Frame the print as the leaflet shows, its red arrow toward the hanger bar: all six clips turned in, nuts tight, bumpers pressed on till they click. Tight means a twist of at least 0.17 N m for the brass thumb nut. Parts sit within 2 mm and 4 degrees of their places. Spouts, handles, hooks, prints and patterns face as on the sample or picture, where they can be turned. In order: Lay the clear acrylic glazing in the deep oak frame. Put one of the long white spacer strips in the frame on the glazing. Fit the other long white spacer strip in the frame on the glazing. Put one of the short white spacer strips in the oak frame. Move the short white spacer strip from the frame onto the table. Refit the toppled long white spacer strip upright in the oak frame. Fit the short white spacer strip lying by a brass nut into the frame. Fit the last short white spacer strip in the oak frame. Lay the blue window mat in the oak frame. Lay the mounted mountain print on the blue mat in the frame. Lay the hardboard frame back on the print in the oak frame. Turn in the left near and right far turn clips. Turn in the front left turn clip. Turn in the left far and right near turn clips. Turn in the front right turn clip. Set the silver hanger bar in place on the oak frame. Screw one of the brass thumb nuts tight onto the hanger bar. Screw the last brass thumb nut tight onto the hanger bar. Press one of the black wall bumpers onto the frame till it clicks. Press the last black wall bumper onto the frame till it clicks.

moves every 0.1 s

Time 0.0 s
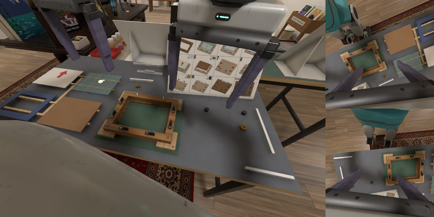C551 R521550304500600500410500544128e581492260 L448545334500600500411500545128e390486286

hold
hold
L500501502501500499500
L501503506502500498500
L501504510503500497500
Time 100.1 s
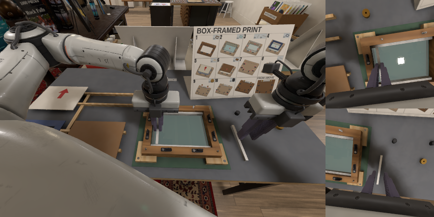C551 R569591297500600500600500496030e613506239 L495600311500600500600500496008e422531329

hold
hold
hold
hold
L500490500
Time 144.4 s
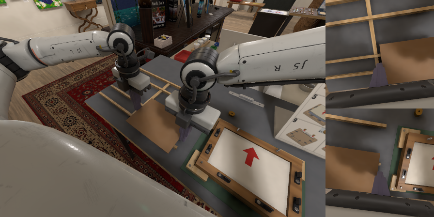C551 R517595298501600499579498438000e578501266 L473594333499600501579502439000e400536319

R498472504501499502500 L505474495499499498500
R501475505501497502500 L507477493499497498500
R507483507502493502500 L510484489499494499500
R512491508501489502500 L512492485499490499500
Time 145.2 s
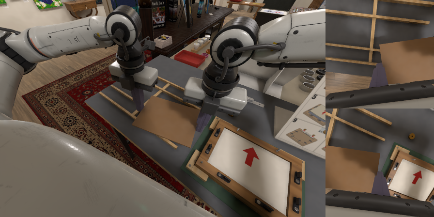C551 R531586303502600499593498462000e587500261 L479586323498600501593503463000e406532323

R510498508501490502500 L513499485499490497500
R505498506501493502500 L510499490499493497500
R500498504501496502500 L507499494
R497499502501498502500
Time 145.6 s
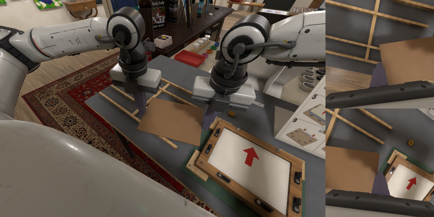C551 R534586304502600499596498471000e591501259 L481586320499600501596502471000e408532324

R495499501
hold
B500500499
B500500493
B500500482
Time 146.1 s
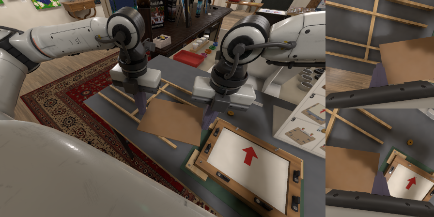C551 R535586304502600499596498471000e591501260 L481586320499600501596501471000e407532323

L504499499499500499500 B500500468
L505499499 B500500456
R496499501 B500500446
L505499498 B500500438
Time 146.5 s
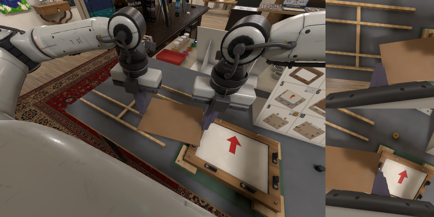C551 R535586304502600499596498471000e590501262 L481586320498600501596502471000e406532322

R496498500501500502500 L505499498 B500500431
B500500427
B500500427
R495499501 B500500428
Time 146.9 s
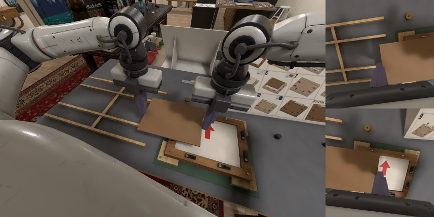C551 R535586304502600499596498471000e590501262 L481586320498600501596502471000e406532322

B500500432
B500500438
B500500446
B500500455
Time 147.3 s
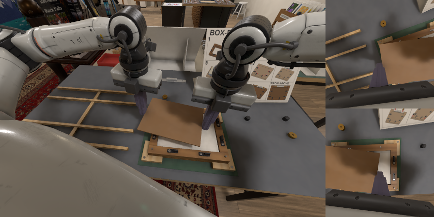C551 R535586304502600499596498471000e590501261 L481586320498600501596502471000e407532323

B500500467
R494499502 B500500481
L503499499 B500500493
R493498502
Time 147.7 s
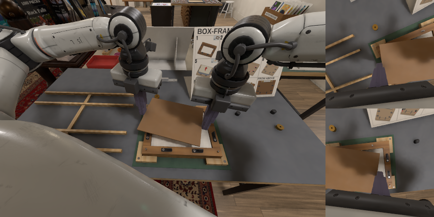C551 R535586304502600499596498471000e591501259 L481586320498600501596502471000e409532324

L503499499
hold
hold
R495499501501499502500 L505500498
R498499502501497502500 L507500495500498498500
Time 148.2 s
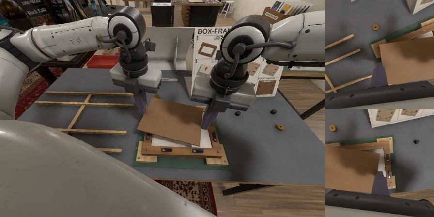C551 R535586304502600499596498471000e591501259 L481586320498600501596502471000e408532324

R502499503501494502500 L509499491500495498500
R507498505500491502500 L513498487500491498500
R510498507500488502500 L517498483500488498500
R511499507501487502500 L518500483500488498500
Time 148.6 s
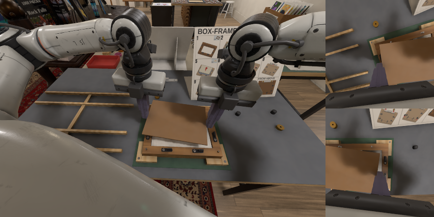C551 R540586306502600499599498483000e594503258 L484586315498600501599502484000e413532326

R509501506501489503500 L516501485500490498500
R504504504500493502500 L512504489500493498500
R499507502500496502500 L508507494500496497500
R496506501 L505506498
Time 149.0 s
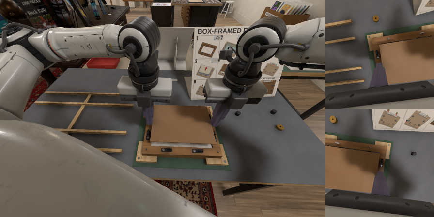C551 R544588308502600500600498495000e596505257 L488588310499600501600502495000e417532328

R495503500 L505503500500500498500
R495501500
L504500500
hold
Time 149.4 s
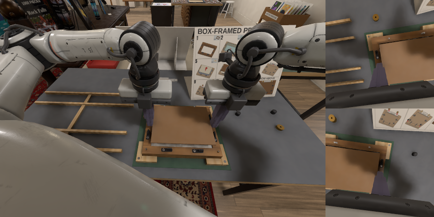C551 R544589308502600500600498495000e596506258 L488589310499600501600501495000e417533328

hold
hold
R495500500499499502500 L504500500499500498500
R495501500497499502500 L504502500497500498500
R495503500495500502500 L504505501495500498500
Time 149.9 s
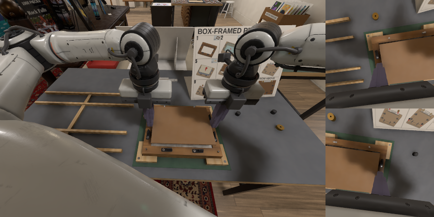C551 R544589308501600497600499495000e596507258 L488590310499600498600501495000e417534327

R495504500494500502500 L504507501494500499500
R495505499495500502500 L504508501494500499500
R495505500497500502500 L504507501496500498500
R494504501 L503505501
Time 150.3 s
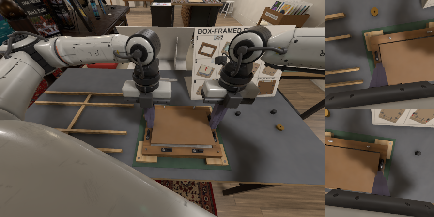C551 R544592308501599490600499495000e594509261 L488594310498600490600501495000e416536327

R493503501 L503503502
R493502502 L503500502
R493502502 L503499502
R494503501 L502499502
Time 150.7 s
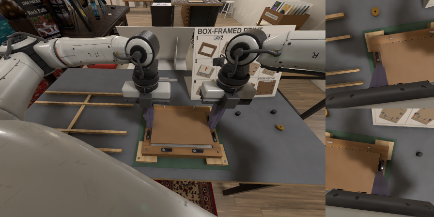C551 R543593309501599490600498495000e593510262 L488594311498600490600501495000e415536327

R496504501
R498502500 L501499501
R500501500 L499499501
R501500500 L497500501
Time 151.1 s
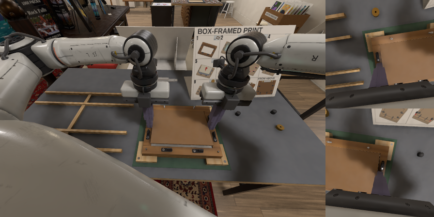C551 R543594309500600490600500495000e593511262 L487594311500600491600500495000e414537326

hold
R501500500499500500500 L499500500
R501500500
hold
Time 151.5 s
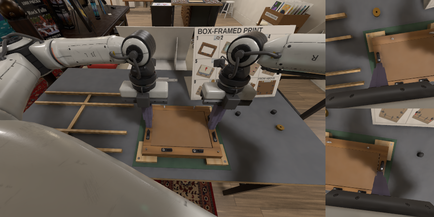C551 R544594309500599489600500495000e594511262 L487594311500600491600500495000e413537326

hold
hold
R500494500 L500494500
R500489503501500500516 L500489498500500500516
R502486512504500500500 L500487490503500500500
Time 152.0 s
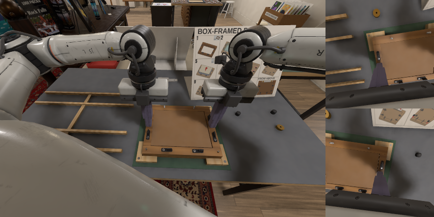C551 R544591310500600491600500495000e593510262 L487591311500600491600500496000e413536326

R503488521506499500500 L499489483506500500500
R503498523507499500500 L499498481506500500500
R502508520506500500500 L499507484505500500500
R501511511503500500500 L500511491503500500500
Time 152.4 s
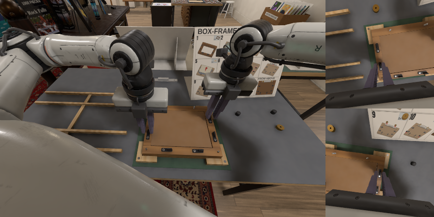C551 R545591319500600499600500496016e593510262 L486591303500600500600500495016e415534327

R500509504 L500509497
R500506500 L500505500
hold
hold
R500500500500500500484 L500500500500500500484
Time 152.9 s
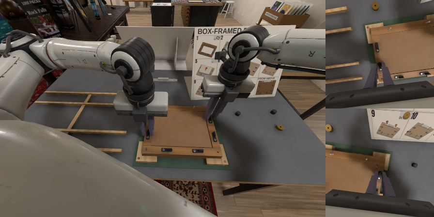C551 R545593319500600500600500496016e593511263 L486593303500600500600500495016e416535327

hold
hold
hold
hold
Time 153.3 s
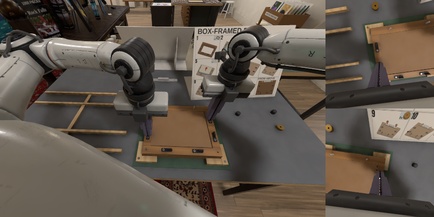C551 R545593319500600500600500496003e593511263 L486593303500600500600500495003e416535327

hold
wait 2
R498500500501487500500 L501500500500513500500
R496500500501471500500 L504500499500528500500e504498502
R494500498500457500500 L506500498500543500500e506498503
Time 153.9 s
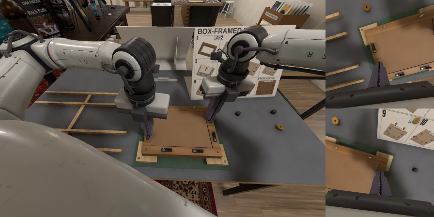C551 R544593319500600500599500517003e592512263 L487593303500600500597500476003e417535327

R493500497500448500500 L507500496500553500500
R493500495500444500500 L506500494500557500500
R494500494500444500500e501502500 L505500493500557500500
R496500493500447500500 L504500492500553499500
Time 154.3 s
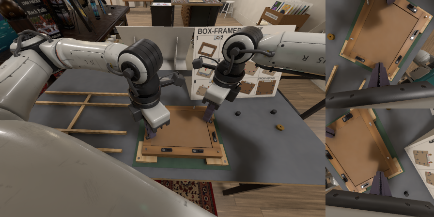C551 R541593317500600500555500584003e593515264 L490593301500600501547501412003e421536329

R497500493500453500500 L502500492500547499500
R499500494500464500500 L501500493500535500500
R500500496500476500500 L501500495499523500500
R500500498500488500500 L500500497499512500500
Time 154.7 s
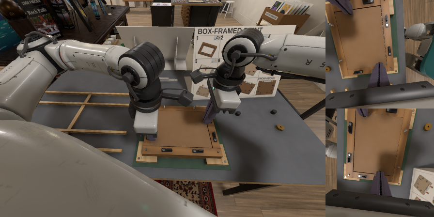C551 R541593315500600500503500600003e594516263 L491593298500600501495501400003e423537329

hold
hold
R500500499500498500511 L500500499500503500511
hold
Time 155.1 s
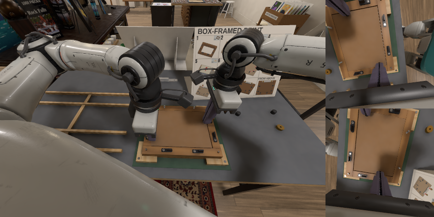C551 R541593315500600500502500600003e594516263 L490593298500600501493501400007e423537329

hold
hold
hold
hold
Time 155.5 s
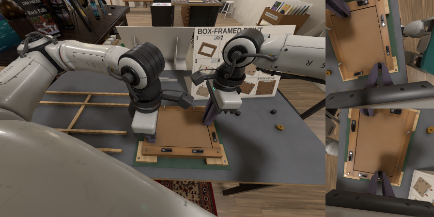C551 R540593315500600500500500600014e594516263 L490593298500600501491501400014e423537329

hold
hold
R500495500 L502495498
R500490500500502500500 L506490495500499500500
R500488500500511500500 L517488487500498500500e526489506
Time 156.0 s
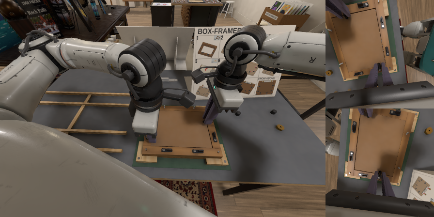C551 R540591315500600500501500600014e594515263 L492591297500600501491501400014e425536330

R500489500500521500500 L528491479499497500500e542489507
R500493500500531500500 L530500478500497500500
R500498500500539500500 L524509482500498500500
R500500500500542500500 L514511490
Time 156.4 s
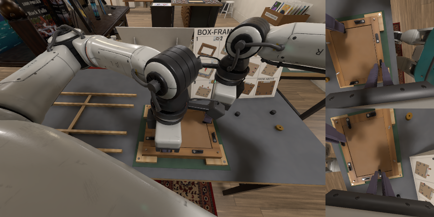C551 R540589315500600500545499589014e594513262 L503591288500600501495501400014e443534332

R500500500500542500500 L505510496
R500500500500542501500 L500506499
R500500500500542501500e497492498
R500500500500541500500
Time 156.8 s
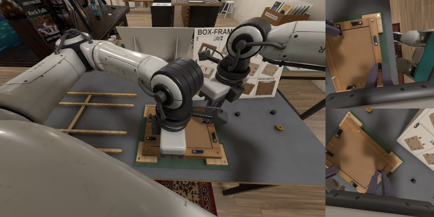C551 R541588315500600500590500544014e593509262 L504594287500600500495500400014e445536332

R500499500500539500500
R500500500500531500500
R500500500500521500500 L500500500500500500486
R500500500500510500500
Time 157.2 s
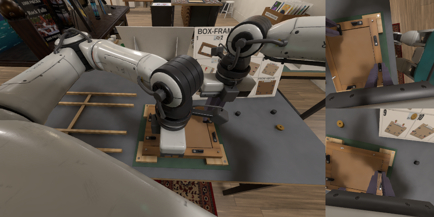C551 R540588315500600500600500499014e592507261 L504593287500600500495500400014e445535332

R500500500500503500500
hold
hold
L500500500
